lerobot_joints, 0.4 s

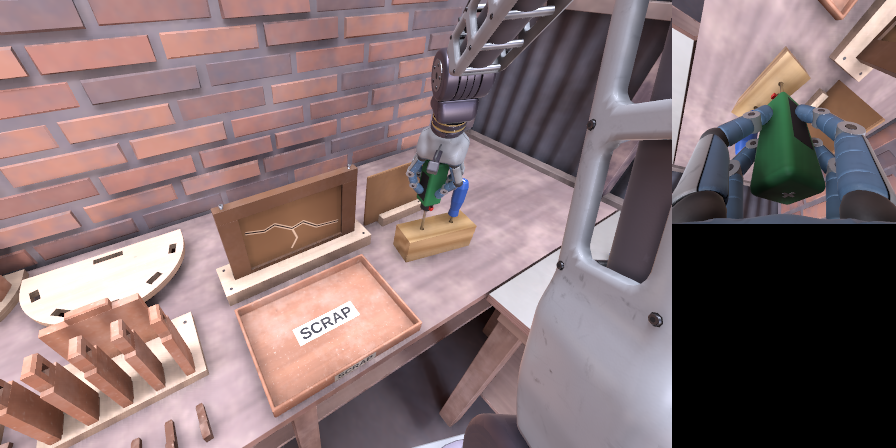R joints 15 19 113 -6 34 -64, 796 -151 203, 21 -12 -97, 59 81 3, 23, tips 19 -19 145, 18 20 146, -18 17 146, -18 -17 145. Torso joints 422. Base. Head -12 41. Camera 289 173 581, 74 -16 -66, -21 -98 0
{"j1.pos": 14.6, "j2.pos": 19.0, "j3.pos": 113.2, "j4.pos": -6.3, "j5.pos": 34.3, "j6.pos": -63.7, "grip.pos": 19, "thumb_x.pos": 19.1, "thumb_y.pos": -19.0, "thumb_z.pos": 145.3, "index_x.pos": 18.4, "index_y.pos": 20.4, "index_z.pos": 146.4, "middle_x.pos": -18.4, "middle_y.pos": 17.1, "middle_z.pos": 145.6, "ring_x.pos": -18.4, "ring_y.pos": -16.7, "ring_z.pos": 144.7, "t1.pos": 422.4, "forward.pos": 0.0, "left.pos": 0.0, "turn_left.pos": 0.0, "pan.pos": -11.9, "tilt.pos": 41.2}

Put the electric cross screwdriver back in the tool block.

{"j1.pos": 14.6, "j2.pos": 19.9, "j3.pos": 114.1, "j4.pos": -6.6, "j5.pos": 32.5, "j6.pos": -63.4, "grip.pos": 7, "thumb_x.pos": 18.0, "thumb_y.pos": 6.3, "thumb_z.pos": 132.8, "index_x.pos": 18.4, "index_y.pos": -17.8, "index_z.pos": 125.1, "middle_x.pos": -18.4, "middle_y.pos": -19.3, "middle_z.pos": 125.4, "ring_x.pos": -18.4, "ring_y.pos": 17.7, "ring_z.pos": 125.3, "t1.pos": 422.5, "forward.pos": 0.0, "left.pos": 0.0, "turn_left.pos": 0.0, "pan.pos": -11.8, "tilt.pos": 41.2}
